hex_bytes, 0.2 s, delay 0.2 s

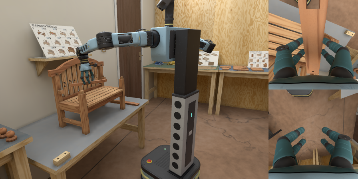R 465 153 1750, 0 100 0, -71 0 70, 44, tips 19 -30 131, 19 30 131, -19 30 131, -19 -30 131. L -343 274 1216, 12 99 -6, -16 -4 -99, 43, tips 19 29 130, 19 -30 131, -19 -30 131, -19 29 131. Base. Camera 648, -1 27 96, 100 3 0

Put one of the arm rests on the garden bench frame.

8017FA7FE8008008009AF80080080080080080080080080080080080070391C8AE815766917BF8800800800800800800800800800800800800800800800
